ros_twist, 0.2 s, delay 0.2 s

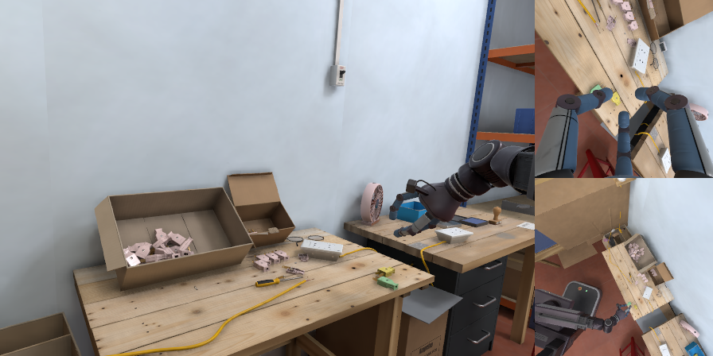R 254 -604 164, 55 -46 -70, -28 -89 36, 38, tips 0 -27 146, 23 13 146, -23 13 146. Camera 438 244 392, 17 -97 -16, -98 -18 5

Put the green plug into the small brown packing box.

twist: {linear: {x: 0.000, y: -0.001, z: -0.098}, angular: {x: 0.00, y: 0.00, z: 0.00}}
gripper: {position: 0.038}
thumb: {thumb_x: 0.000, thumb_y: 0.000, thumb_z: 0.000}
index: {index_x: 0.000, index_y: 0.000, index_z: 0.000}
middle: {middle_x: 0.000, middle_y: 0.000, middle_z: 0.000}
